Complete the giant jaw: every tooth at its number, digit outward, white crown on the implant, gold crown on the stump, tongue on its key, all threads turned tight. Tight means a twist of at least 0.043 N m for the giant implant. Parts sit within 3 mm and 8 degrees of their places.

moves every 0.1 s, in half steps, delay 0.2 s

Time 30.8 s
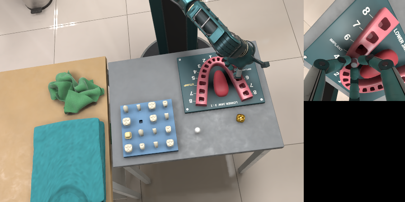C568 R552764381497600497416496447019t500483652i515509652m485509652e502698430

R500498506470390514500
R496500506470392508500
R496500502478392502500
R496500500488390500500
R496500498496390500500
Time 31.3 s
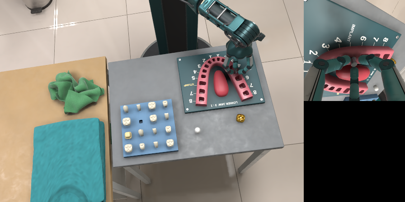C568 R552764382502595469504469405020t500481652i516509652m484509652e506698430

R496500496500390500500
R498500496500390502500
R500500496500392502500
R502500496502392508500
R504500498502390520500
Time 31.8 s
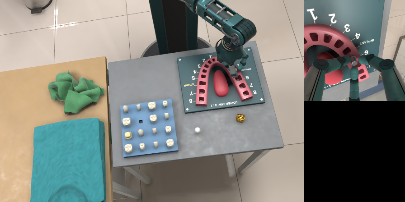C568 R551764382530594484583466456021t500481652i516509652m484509652e505698432

R506500498496390528500
R506500500490390532500
R506500502484392528500
R504500504482392522500
R500502506484390514500
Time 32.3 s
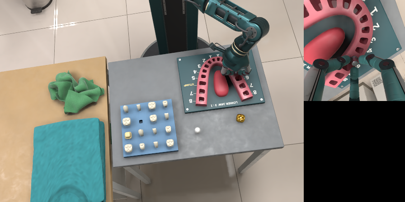C568 R552764381511599506584488553021t500481652i516509652m484509652e510697429

R498500504490390504500
R496500500496392498500
R498500500500396498500
R500500500500404498500t500504500i496498500m504498500
R500500500500420498500
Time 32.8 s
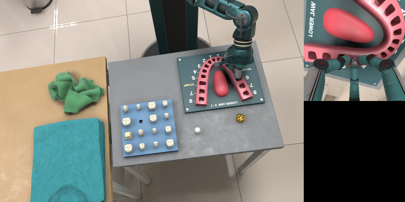C568 R552764382499600500497500600021t500481652i516510652m484509652e501700439

R500500500498444498500t500504500m504498500
R500500500498474498500t500504500i496498500m504497500
Rt500504500i501500500m504497500
Rt500504500m501500500
Rt500502499i495497498m505497498
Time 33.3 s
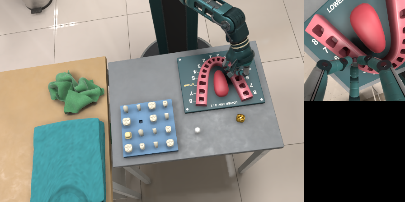C568 R552764382500600499447501585012t500487652i513508653m488507653e495700443

Rt500506497i489494495m510494494
Rt500507496i488493495m512493493
R498500500502512500500t500508496i488493494m513493492
R498500500502538500500t500508495
R500500500500564500500
R500500500500586500500t500509495i487493492m515491491
R500500500500600500500t500511494i484491490m517490489
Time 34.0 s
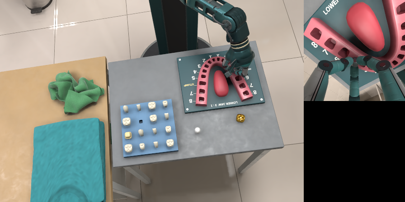C568 R552764382501600500459500591009t500488652i512507652m489506653e496700442

R500500500500608500500
R500500500504610498500i485491491
R500498500512610494500
R498498500518610484500
R498498500518610474500
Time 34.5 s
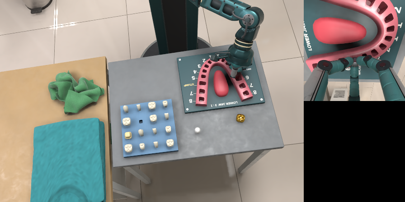C568 R551764381502600500548499588008t500488651i512507652m489506652e506699436

R498498502516610470500
R498498504508608468500
R500496504502608474500
R504496506500610484500
R508496504498610492500
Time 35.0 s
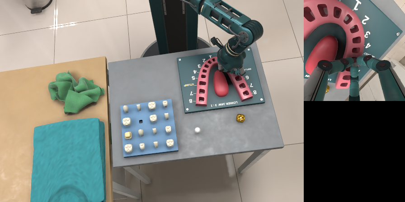C568 R551764382527596499596473502008t500489651i512507652m489506652e507698430

R510496502498608496500
R510496500500610496500
R510496500502610498500i483491490m517489489
R510496496506610498500
R510496494514610498500
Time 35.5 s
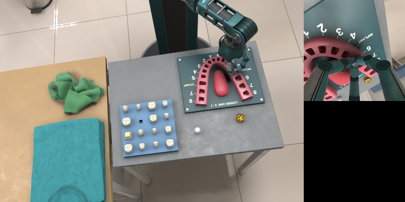C568 R551764382516594471549467420008t500489651i512507653m489506653e505698432

R508498490524610494500
R504498490528610486500t500509496m517489489
R502498490526610482500i483491490m517489489
R500500490520610478500i483491490m516489489
R500500492512612480500i483491490m516489489
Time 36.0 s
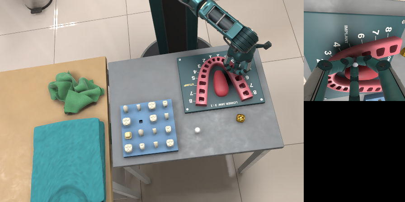C568 R552764382492599486453483413008t500489651i512507652m489506653e507697427

R500500494504610488500t499510495i484492490m516489489
R500502496498610494500i484492490m516489489
R500502496498608498500i484492490m516489489
R500500498498600498500i484492491m515489490
R500500498498584498500i484492491m515489490
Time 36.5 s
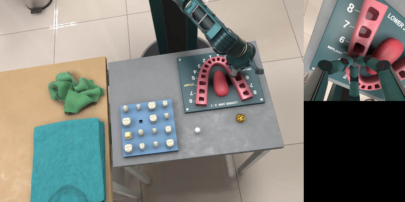C568 R552764382499600501400499497008t500488652i512507652m490506652e499700436

R500500498498562498500t500507497i489494495m510493494
R500500498498532500500t500502499i497499499m503498499
R500500498500502500500t500499500i501500500m499500500
R500500498500472500500t500498500m499500500
R498502500500444500500t500498500i501501499m499501499
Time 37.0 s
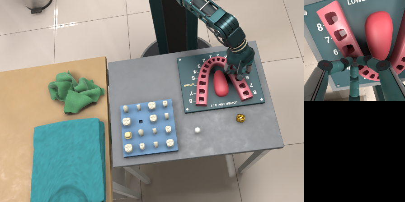C568 R552764382501600500420501560009t500488652i512507653m489507653e495700442

R498502500500422500500t500497500i502501499m499501499
R500500500500406500500t500497500i503502500m498501499
R500500500502400500500i502501500
R500500500502400502500
R502500500498400508500t500499500m499501500
